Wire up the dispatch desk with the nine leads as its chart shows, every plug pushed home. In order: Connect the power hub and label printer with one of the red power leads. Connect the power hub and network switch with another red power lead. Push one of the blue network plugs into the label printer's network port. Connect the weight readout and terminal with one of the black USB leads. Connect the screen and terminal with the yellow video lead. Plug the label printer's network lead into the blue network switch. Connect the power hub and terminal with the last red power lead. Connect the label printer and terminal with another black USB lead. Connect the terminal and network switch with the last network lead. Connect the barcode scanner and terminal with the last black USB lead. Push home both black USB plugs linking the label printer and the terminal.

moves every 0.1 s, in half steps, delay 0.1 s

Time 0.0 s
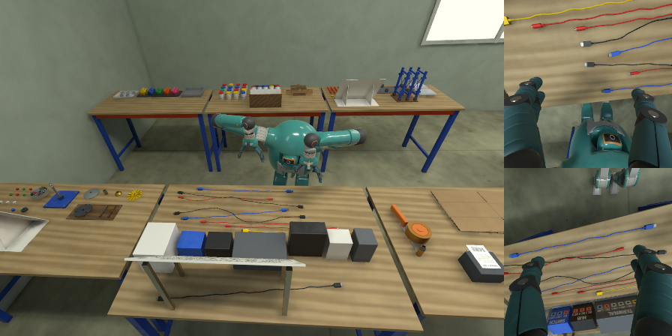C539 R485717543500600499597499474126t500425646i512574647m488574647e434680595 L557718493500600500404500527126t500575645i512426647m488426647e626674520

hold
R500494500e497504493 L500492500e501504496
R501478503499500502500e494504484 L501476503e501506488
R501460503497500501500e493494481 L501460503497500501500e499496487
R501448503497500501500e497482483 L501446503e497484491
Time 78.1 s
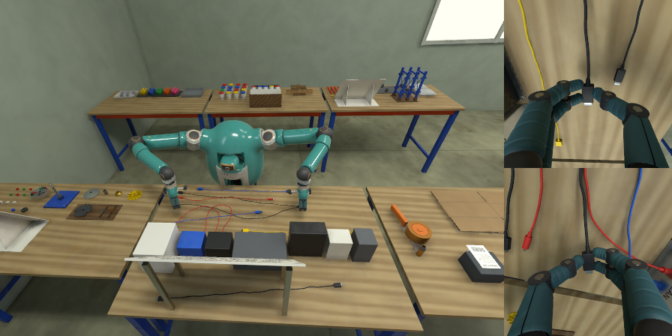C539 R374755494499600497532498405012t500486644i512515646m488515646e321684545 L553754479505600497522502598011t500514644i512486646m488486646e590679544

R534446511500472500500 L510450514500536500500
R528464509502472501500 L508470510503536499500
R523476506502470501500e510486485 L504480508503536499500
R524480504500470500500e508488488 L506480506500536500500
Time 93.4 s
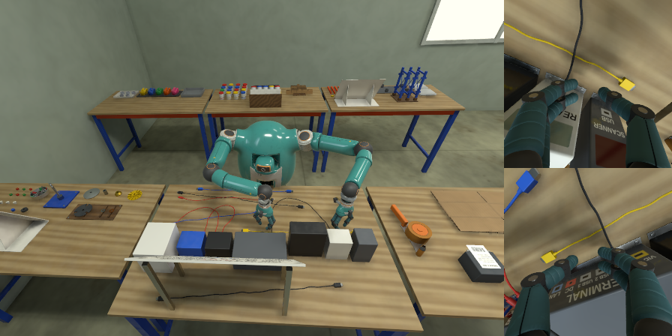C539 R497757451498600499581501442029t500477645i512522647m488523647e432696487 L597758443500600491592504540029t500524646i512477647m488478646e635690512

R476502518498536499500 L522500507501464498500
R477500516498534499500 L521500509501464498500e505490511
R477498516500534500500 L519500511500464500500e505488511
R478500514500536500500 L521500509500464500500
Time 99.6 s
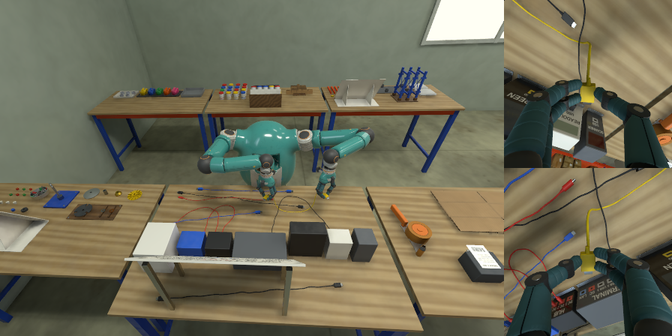C539 R506740476501600498587498451015t500483644i512516646m488516646e433688487 L578736474501600493594502533016t500517645i512483646m488483646e637680519

R533570421500472500500 L448558437498528499500t500480491i500517493m500516494
R533572421498472499500 L451564436500528500500t500477489i500520492m500519493
R534566424498472499500 L454558436499528502500t500474487i500522490m500521491
R529560431498474499500 L455554441499526502500t500473486i500523490m500522490
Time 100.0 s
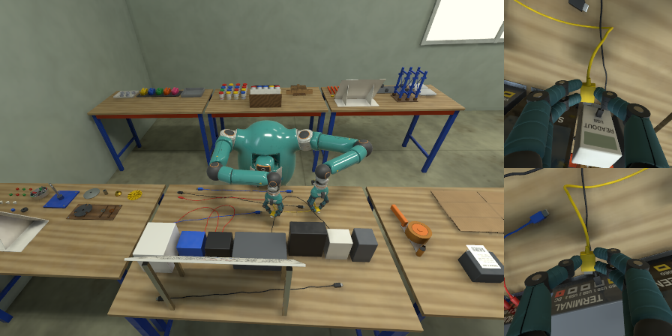C539 R515756457501600499596499474015t500483644i512516646m488516646e444697485 L565751458499600493600502509016t500516645i512484646m488484646e628689504

R523552436498476499500 L459550449497524501500i500522490
R516540448498480499500 L469538460498518499500t500474487m500521491
R510528463498486499500 L478526471500512500500t500475487
R507518476498490499500 L486516481499508502500t500477489i500519492m500519492
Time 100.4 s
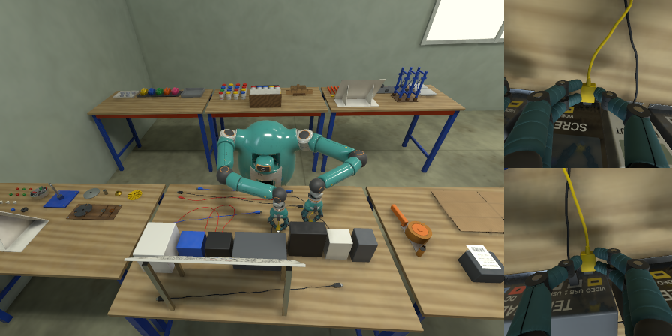C539 R518765447501600499599499488015t500483644i512516646m488516646e453703485 L558759450498600493600502496016t500516644i512484646m488484646e621696495

R504510486 L493508493t500483493i500515494m500514495
R502504494498498499500 L498504496498502499500
hold
hold
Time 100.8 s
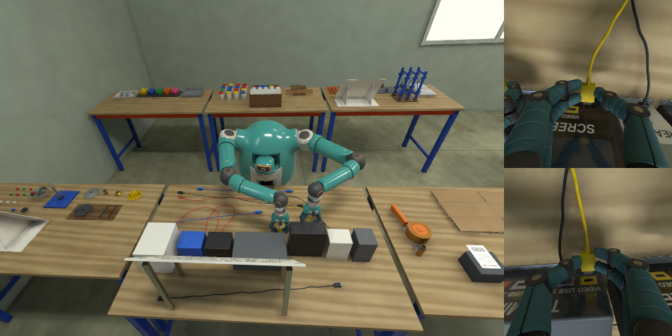C539 R519766444502600498600498492015t500483644i512516646m488516646e454703485 L557760448498600493600502492016t500517645i512484646m488483646e620697494

hold
hold
R499500497 Lt500483493i500514495m500513495
R498502492499498497500
R498504489499496497500
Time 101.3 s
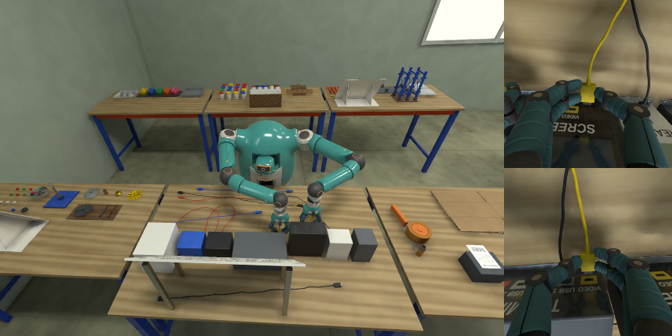C539 R519767443503600498600497492015t500483644i512516646m488516646e454704485 L557760448498600492600502492016t500517645i512484646m488483646e620697494

R497502486501496498500
R499500490501498498500
R500500493
R499500494
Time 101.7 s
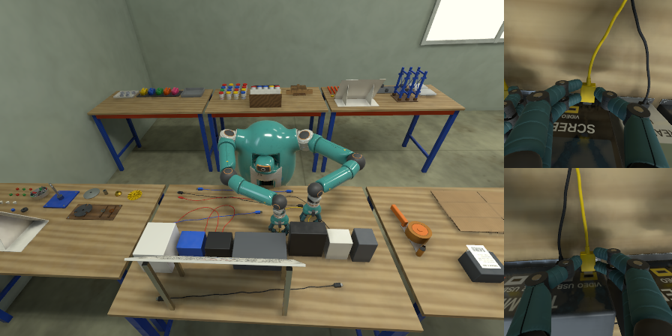C539 R518767441504600499600496494015t500483644i512516646m488516646e455704486 L557760448498600492600502492016t500517645i512484646m488483646e620697494

R499500494
R500500493
R500500493
R499500494
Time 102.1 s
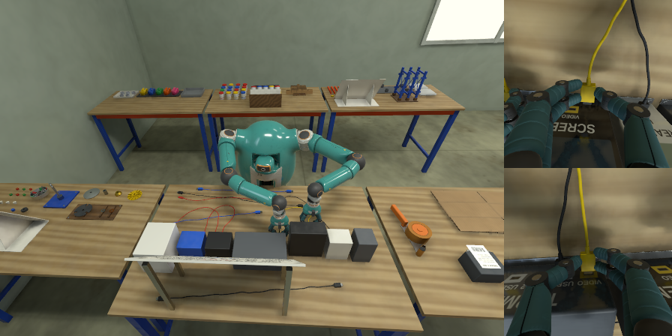C539 R518767440504600499600496494015t500483644i512516646m488516646e456704486 L557760448498600492600502492016t500517645i512484646m488483646e620697494

R499500494
R500500493
hold
R499500494 Lt500484494
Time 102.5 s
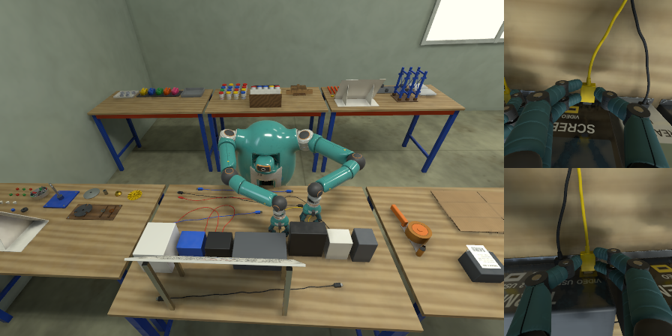C539 R518767439504600499600496494015t500483644i512516646m488516646e456704486 L557760448498600492600502492016t500517645i512484646m488483646e620697494

hold
hold
R498500492 Li500513495
R498500489498500499500 Lt500485494m500512495
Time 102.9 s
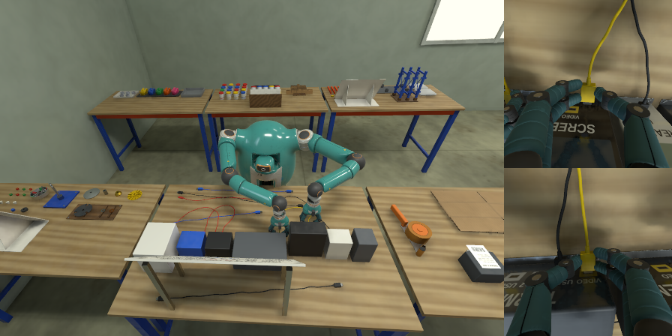C539 R518767439504600499600496494015t500483644i512516646m488516646e457704486 L557760448498600492600502492017t500517645i512484646m488483646e620697494

R498500484t500529485i500474488m500474488 Li500512495
R498502482
R498500482
R496500481
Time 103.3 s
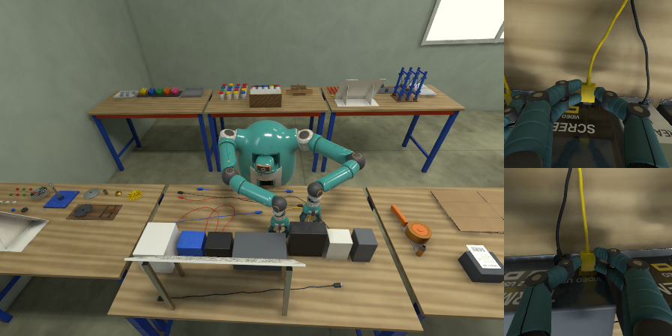C539 R518767439504600499600496494015t500483644i512516646m488515646e458704486 L557760448498600492600502492017t500517645i512484646m488484646e620697494

R496502481t500528485i500475488m500476488 L499502497
R497502483i500476489m500476489
R497500483498502499500t500527486m500477489
Rt500528485i500477490
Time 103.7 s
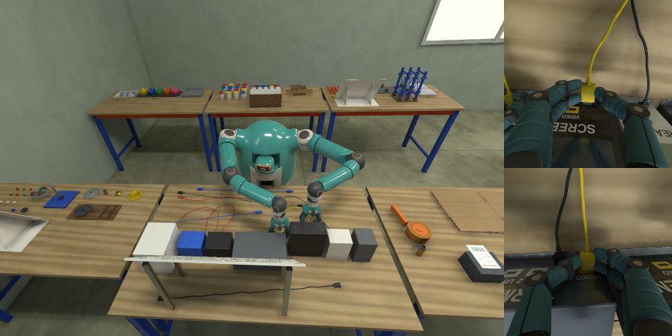C539 R518767438505600499600495495015t500483644i512516646m488515646e458704486 L556760449498600492600502492017t500517645i512484646m488484646e620697494

R497500491
R498500496
R498500499
R499500502
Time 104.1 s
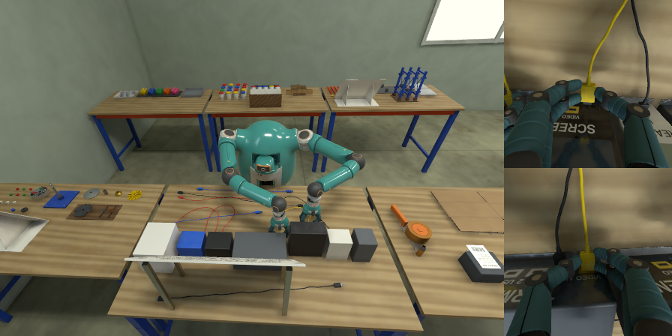C539 R518767438505600498600495494015t500483644i512516646m488515646e457704486 L556760448498600492600502492017t500517645i512484646m488484646e620697494

Rt500527486i500478490m500478490
hold
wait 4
R500500500t500521490i500483493m500483493
R500500500501502503500t500507497i500494498m500494498
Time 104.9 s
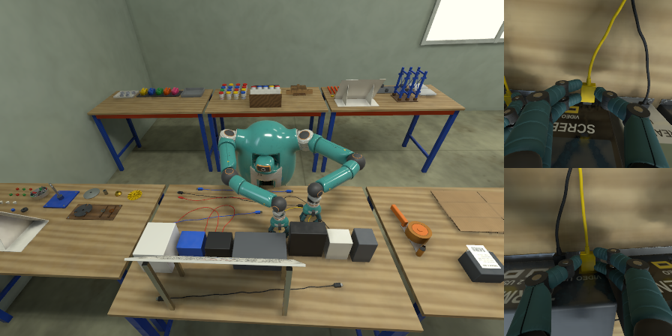C539 R518767438505600498600495494016t500483644i512516646m488516646e456704486 L557760448498600492600502492017t500517645i512484646m488484646e620697494

Rt500499500i500501500m500501500
Rt500498500i500502500m500502500
Rt500497500i500503500m500503500
R500498500t500498500e501492498
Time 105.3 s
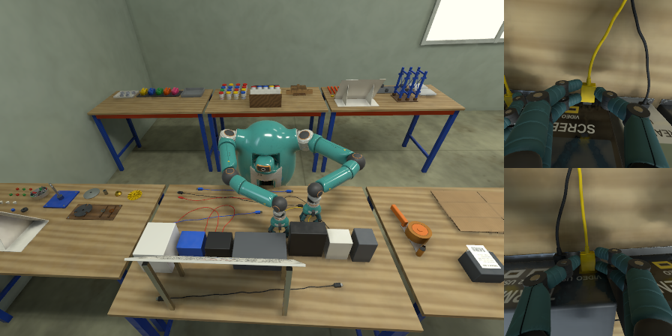C539 R518767438504600498600496493021t500480644i512518646m488518646e457704486 L556760448498600492600502492017t500517645i512484646m488484646e620697494

R499488502e497484498
R498472511e488482497 L498500499
R494456542t500501500e462476496 L491500496
R488448572499500502500t500500501i500501500m500502500 L479502491
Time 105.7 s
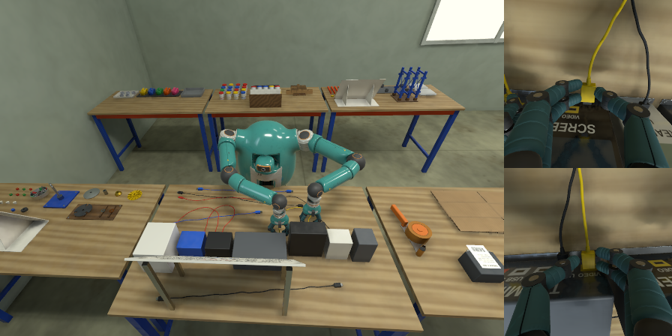C539 R517760444504600498600496493023t500479644i512520646m488520646e453700485 L555761447498600492600502492017t500517645i512484646m488484646e619697494

R480452580497500505500t500499501i500502500 L470506487
R477460574497500505500m500502500 L465510484
R479468556498500506500t500498500 L473518482
R486476539499498504500 L485524483
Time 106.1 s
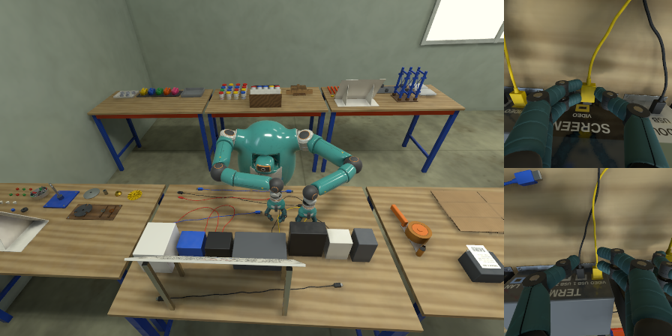C539 R513752458500600495600500493027t500478645i512521646m488522646e442695485 L549764444498600493600502492017t500517645i512484646m488484646e614699489

R493488522t500499500 L496524488
L498516492
L498508496
L499504497
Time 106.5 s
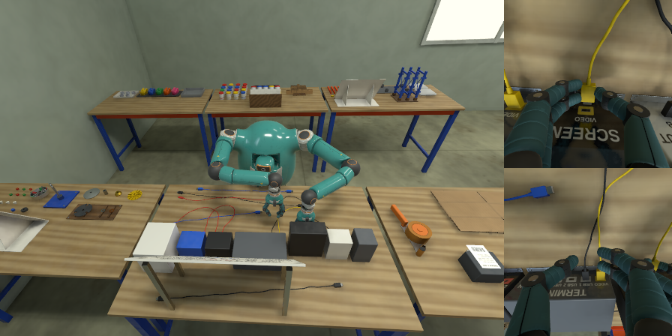C539 R512751460500600495600500494027t500477645i512521646m488522646e441694486 L548767443498600493600502492017t500517645i512484646m488484646e612702488

hold
hold
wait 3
L499502497
L498502492498500499500
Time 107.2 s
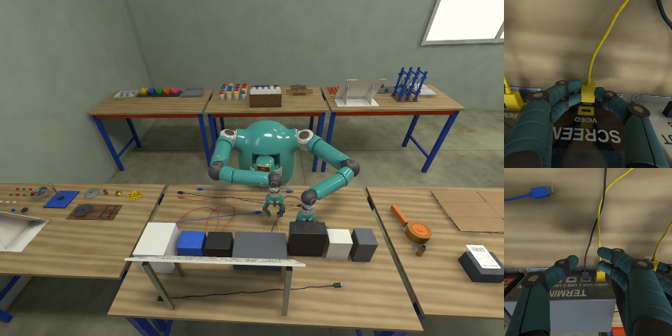C539 R512751460500600495600500494027t500477645i512521646m488522646e441694486 L548767442498600492600502492017t500517645i512484646m488484646e612702488

L498502489e493494496
L499502487
L498500489497500501500
L498500492
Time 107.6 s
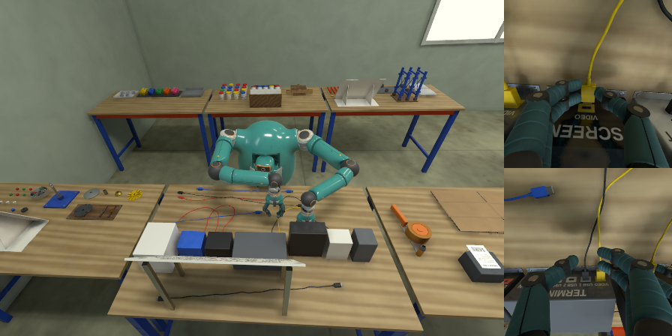C539 R512751460500600495600500494027t500477645i512521646m488522646e441694486 L548767440498600491600501492017t500517645i512484646m488484646e611701487

L499500494
L499500494
L499500494
L499498494
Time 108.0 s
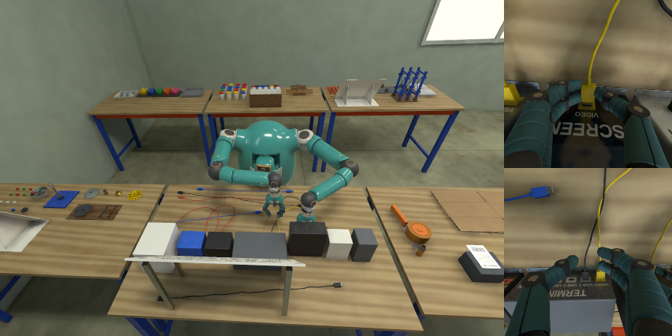C539 R512751460500600495600500494027t500477645i512521646m488522646e441694486 L548767438498600491600501492017t500517645i512484646m488484646e610701487

L500500493
L500500493t500484493
Lt500481492i500514495m500514495
Lt500479490i500516493m500516493
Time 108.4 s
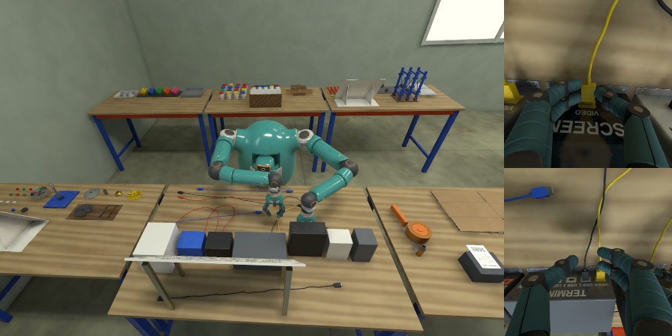C539 R513751460500600495600500494027t500477645i512521646m488522646e441694486 L548767438498600491600501492017t500517645i512484646m488484646e610702487

L501500496t500477488i500518492m500518492
Lt500477489i500518493
Lt500476488i500519492m500519492
Lt500475488i500520492m500520492
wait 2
L500500493t500476488
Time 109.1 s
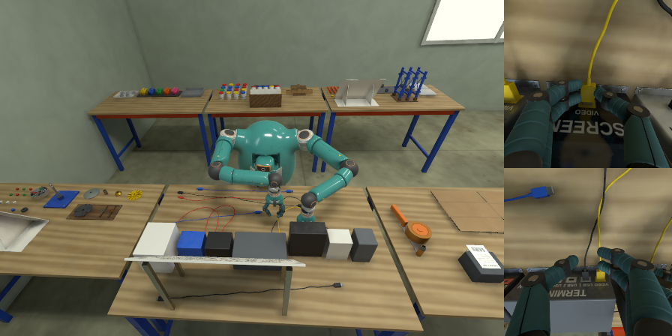C539 R512751460500600495600500494027t500477645i512521646m488522646e441694486 L548767438498600491600501492016t500517645i512484646m488484646e610702487

L501500488
L500500486
L499500483499500502500
L499500483
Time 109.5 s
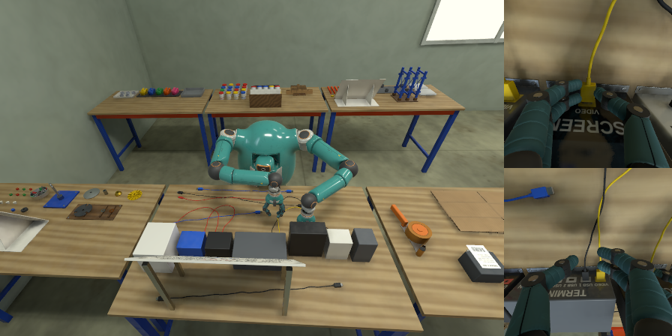C539 R513751460500600495600500494027t500477645i512521646m488522646e441694486 L548767437498600492600502492016t500517645i512484646m488484646e609702486

L499502483
L499502483
L500500486
hold
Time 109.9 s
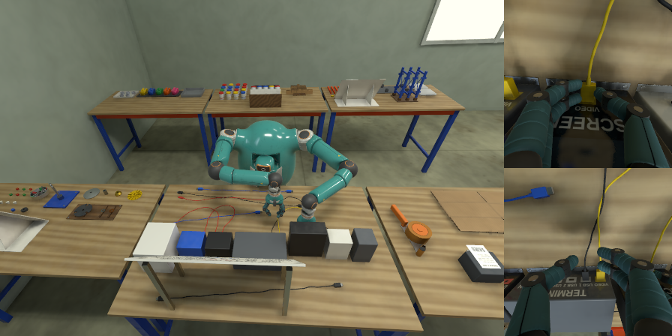C539 R513751460500600495600500494027t500477645i512521646m488522646e441694486 L548767436497600492600502492016t500517645i512484646m488484646e608702486

hold
L500502493t500477489i500519493m500519492
L501502498
L502502501
L501502503
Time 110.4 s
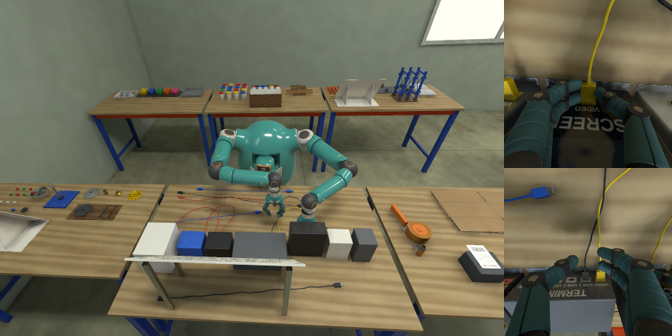C539 R512751460500600495600500494027t500477645i512521646m488522646e441694486 L548767436497600491600502492016t500517645i512484646m488484646e609702486

hold
Lt500480490i500516493m500517493
Lt500485494i500512495m500513495
Lt500484493i500513495
Lt500481491i500515494m500516493
Lt500477489i500518492m500518492
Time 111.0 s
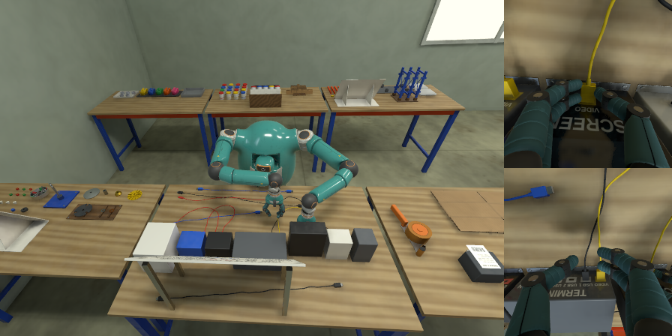C539 R512751460500600495600500494027t500477645i512521646m488522646e441694486 L548767436497600491600502492016t500517645i512484646m488484646e609702487

Lt500476488i500519492m500520491
hold
R496500502 Lt500481492i500515494m500515494
R474500502 L502500501502500501500t500494498i500505499m500505499
R449500504 L502500501502498501500t500501500i500499500m500499500
R419498506 L499500502502498501500t500502500i500498500m500498500
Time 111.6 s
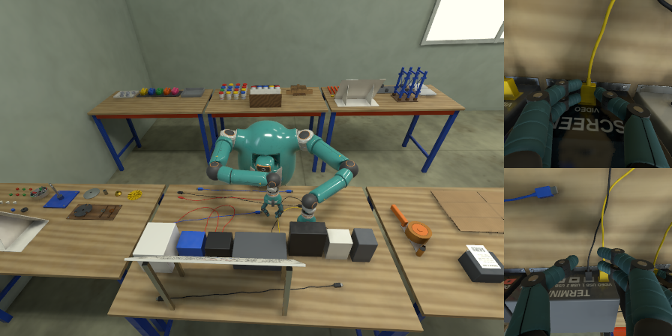C539 R505751461500600495600500494027t500477645i512521646m488522646e435694486 L548767436497600491600503493019t500518645i512482647m488482646e609702487

R401500508e406492522 Lt500503500i500497500m500497500
R394500508 L500500500
R391500509 L500498500t500502500m500499500
R391498509 L501484503i500499500
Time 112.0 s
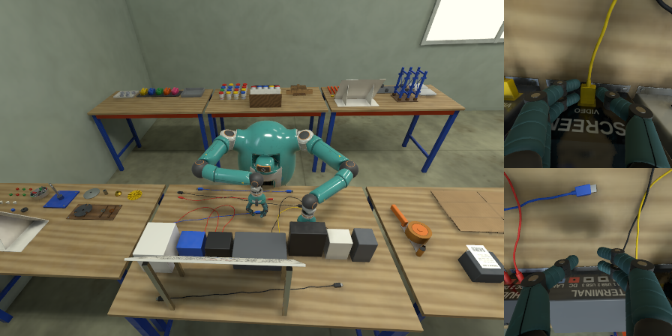C539 R481751463500600495600500494027t500477645i512521646m488522646e414693493 L548767437496600492600503493024t500521645i512480647m488480646e610702487

R394500508 L498474513500498500500t500502500i500499500m500499500
R394500508 L488462536500488500500i500499500
R394500508 L478458558500478500500i500499500
R403500508e435486558 L470468557502472501500i500499500
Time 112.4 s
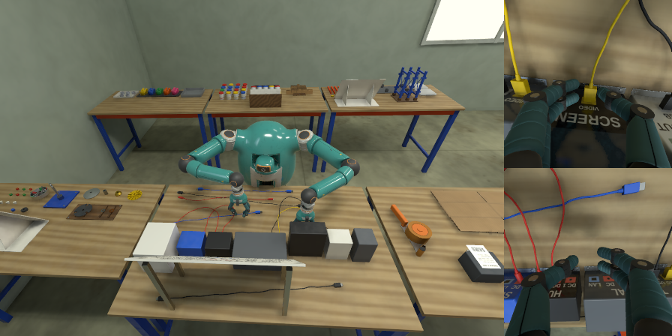C539 R461751464500600495600500494027t500477645i512521646m488522646e396692505 L546760444497600491600503501027t500523645i512479647m488479646e612698488

R418500508 L463486548503468499500m500499500
R435500504 L457498539503464499500e474494485
R453500502 L455502532503462499500
R474500502 L453500531502462501500
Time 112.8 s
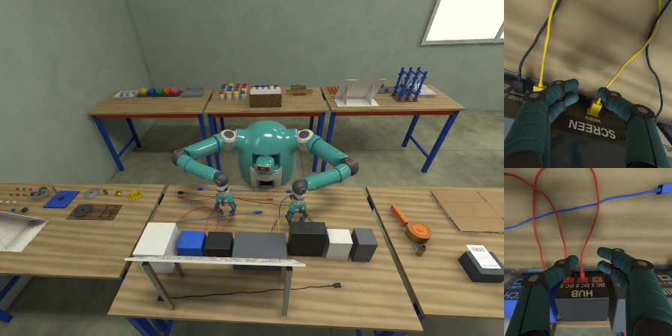C539 R446750465500600495600500494027t500477645i512521646m488522646e387690515 L537758453500600492596503527027t500523645i512478647m488478646e607697485

L453502534502462501500
L455500532502464501500
L453500531502464501500
L452500533502462501500
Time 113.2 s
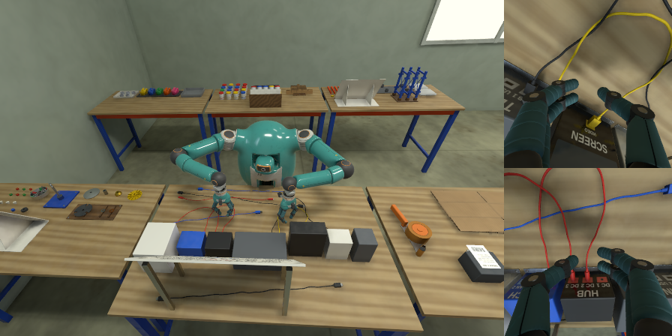C539 R445751466500600495600500494027t500477645i512521646m488522646e387690516 L526758461501600493583503556027t500523645i512478647m488478646e599699481

L453500534502462501500
L453500534502462501500
L453500531502462501500
L453500531502462501500e457500486
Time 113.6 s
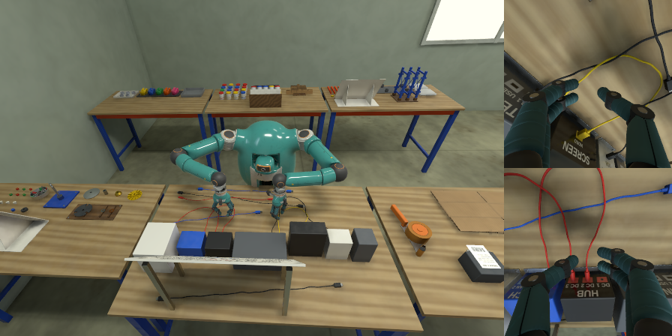C539 R445751466500600495600500494027t500477645i512521646m488522646e387690515 L515758468503600495564502577027t500523645i512478647m488478646e590700478

L453500531502462501500e457498488
L453500534501462503500
L453500534501464503500
R500502500 L453502534502464501500
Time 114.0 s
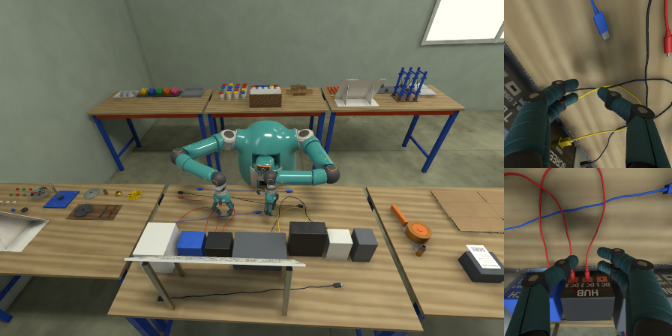C539 R445751466500600495600500494027t500477645i512521646m488522646e387690516 L505758476503600496540502592027t500523645i512478647m488478646e580700476

L453500531502462501500
L460500528501462503500
L465504524501464503500
L463516526501468503500
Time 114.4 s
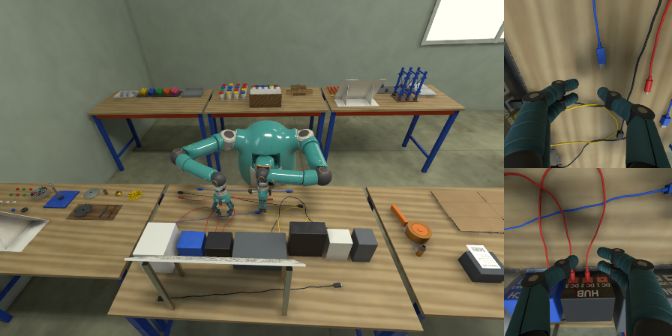C539 R445751466500600495600500494027t500477645i512521646m488522646e387690515 L497759482502600498513502599027t500523645i512478647m488478646e571702475

L460528528500472500500
L465536524500478500500
L473538518499484502500
L485528512501490503500
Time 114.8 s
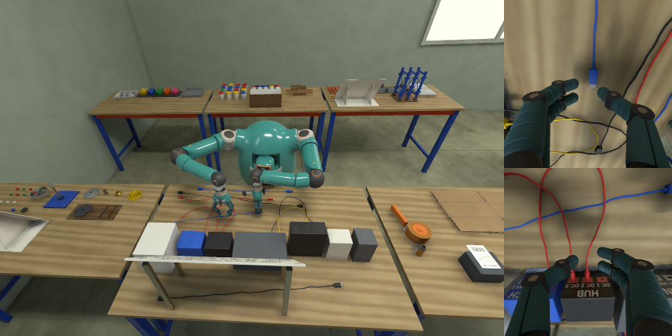C539 R445751466500600495600500494027t500477645i512521646m488522646e387690515 L490766487502600498498502600027t500523645i512478647m488478646e563707475

L493514507502494501500
L497506501
hold
hold
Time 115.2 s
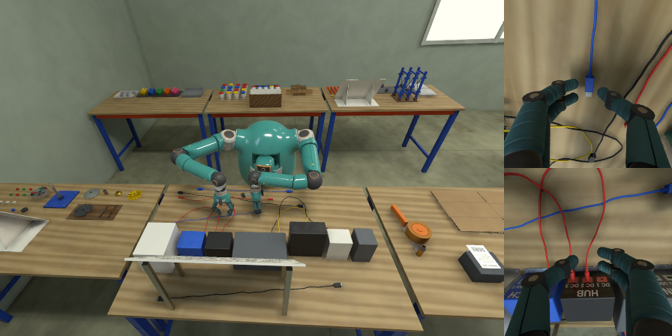C539 R445751466500600495600500494027t500477645i512521646m488522646e387690515 L489767487502600498496502600027t500523645i512478647m488478646e562708476

L500500500
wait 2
L501508503t500498499i500503499m500501500
L501516503t500488496i500510497m500509498
L501524503498502499500t500496499i500504499m500503499
L501528503t500487496i500511497m500511497
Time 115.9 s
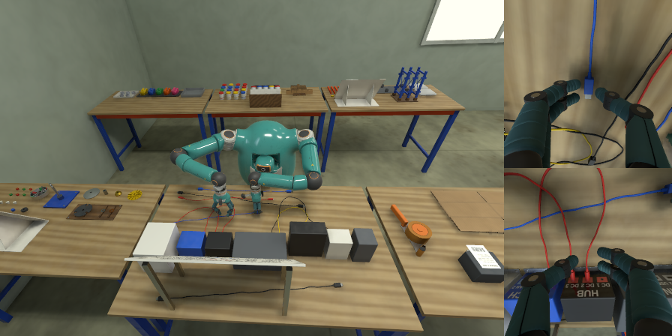C539 R445751466500600495600500494027t500477645i512521646m488522646e387690515 L489771488502600498497502600015t500515643i512484645m488483645e562710476

L501528503t500505503i500496502m500498502
L499522502t500506503i500495502
L500514500t500509503i500493502e500502500
L500510500e501498498
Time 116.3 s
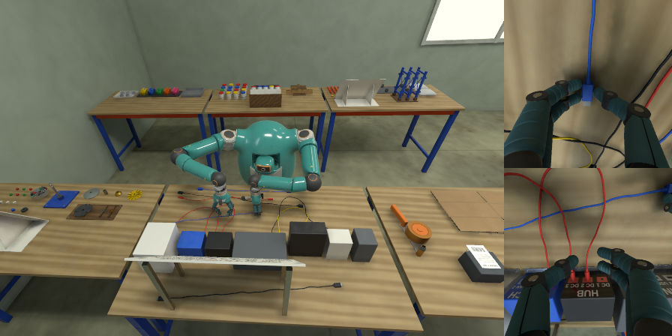C539 R445751466500600495600500494027t500477645i512521646m488522646e387690515 L489775488502600498497502600021t500520645i512481647m488482647e561712476

Lm500499500
hold
Lt500502501
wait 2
L498502499t500497501i500505500m500506500
hold
Lt500496500i500505500m500506500
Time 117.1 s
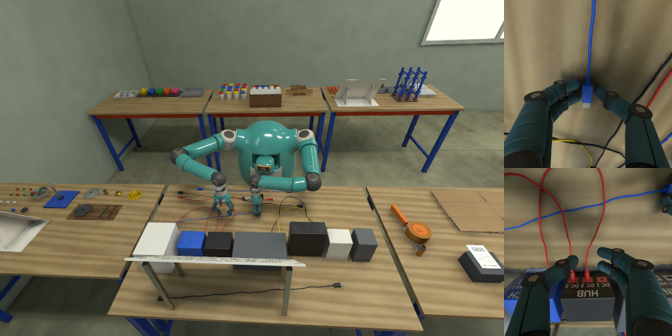C539 R445751466500600495600500494027t500477645i512521646m488522646e387690515 L489775488502600498497502600019t500519645i512482647m488483647e561712476

Lt500499500i500501500m500502500
Lt500488495i500508497m500509496
L499502497t500477489i500517493m500518492
L499494497t500469483i500524489m500524488
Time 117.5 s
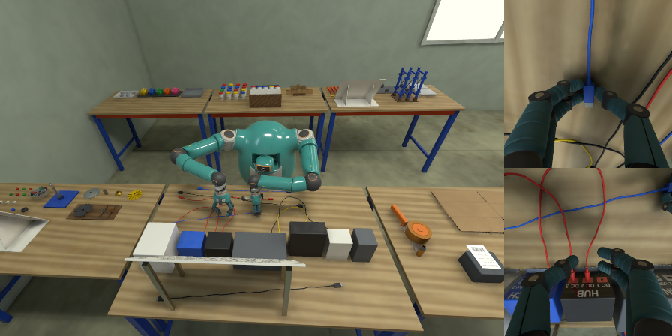C539 R445751466500600495600500494027t500477645i512521646m488522646e387690515 L489776488502600498497502600011t500515644i512486646m488488646e561712476

L499480497500502500500t500471484i500523489
L499462494500510500500t500472484
L498450489500520500500t500474485i500522490m500523489
L495452482500530500500t500474486i500521490m500522489
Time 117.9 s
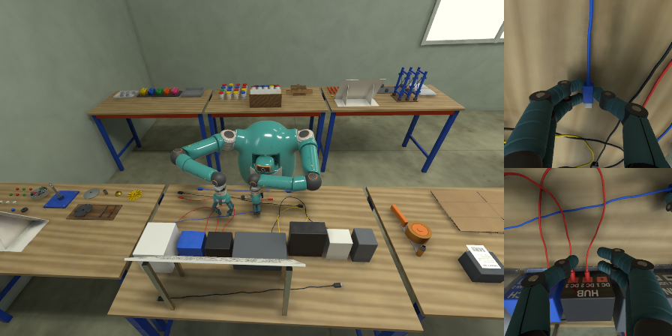C539 R445751466500600495600500494027t500477645i512521646m488522646e387690515 L489770487502600498502502600010t500514644i512487646m488488646e561707475

L494462479500536500500
L494470477500536500500t500475486
L495476475500536500500
L496486478500538500500t500475487
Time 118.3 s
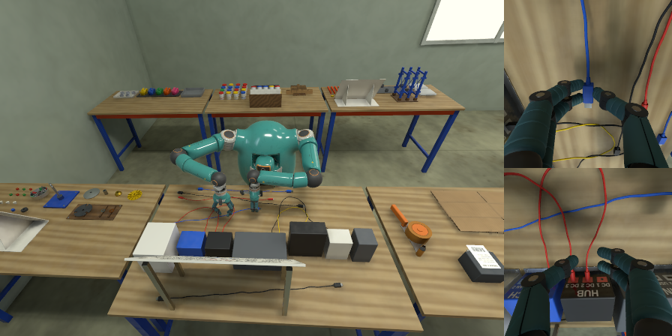C539 R445751466500600495600500494027t500477645i512521646m488522646e387690515 L487761482501600497531502595010t500514644i512487646m488488646e561703475

L495492482500538500500
L496496485500536500500
L496498485500536500500
L495500482500538500500
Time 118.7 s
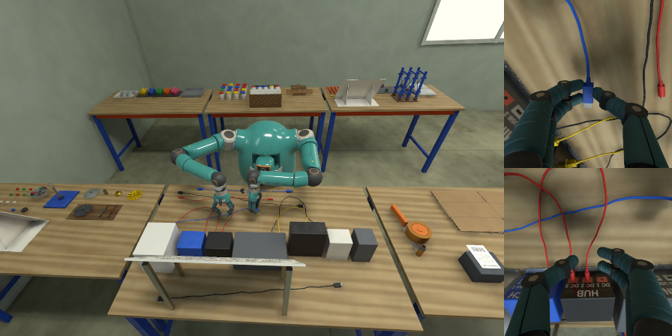C539 R445751466500600495600500494027t500477645i512521646m488522646e387690515 L486760478500600497557502582010t500514644i512487646m488488646e561702475

L496500481500538500500
L496498481500536500500
L494498479500536500500
L493500481500538500500
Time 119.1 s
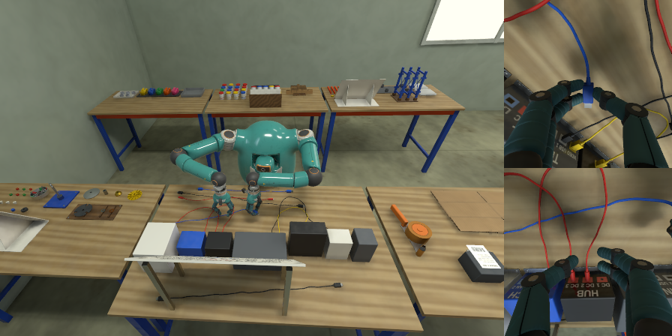C539 R445751466500600495600500494027t500477645i512521646m488522646e387690515 L485760474500600497577502563010t500514644i512487646m488488646e560702475

L496500481499538502500
L496500481499538502500e498492499
L494500479500536500500
L494500479498536499500
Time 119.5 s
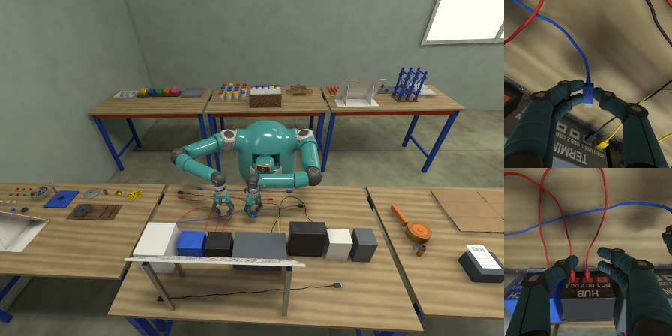C539 R445751466500600495600500494027t500477645i512521646m488522646e387690515 L484760470498600497591503542010t500514644i512487646m488488646e560701475

L494498479500538500500
L496498481500538500500
L496500481500536500500
L495500482500534500500
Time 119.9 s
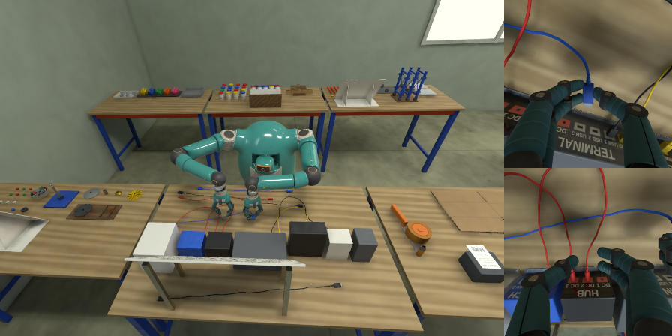C539 R445751466500600495600500494027t500477645i512521646m488522646e387690515 L483760465498600498599502512010t500514644i512487646m488488646e559701475

L496500485500530500500
L496498488500526500500
L498498489500520500500
hold
